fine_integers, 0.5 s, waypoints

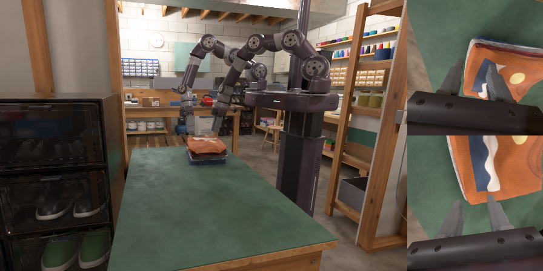R 454 -243 932, 0 32 -95, 28 91 31, 42. L 323 -196 930, 25 -3 -97, 28 96 4, 42. Base. Camera 956 820 1178, -47 -85 -23, -88 48 2
45352,-24342,93164,-4360,-30268,-5043,4184,32275,-19566,92983,4106,28626,83,4227,0,0,0

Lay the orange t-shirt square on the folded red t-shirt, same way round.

45652,-25131,96271,-4355,-30235,-5047,4184,32527,-18724,96072,4102,28646,120,4227,3,9,4
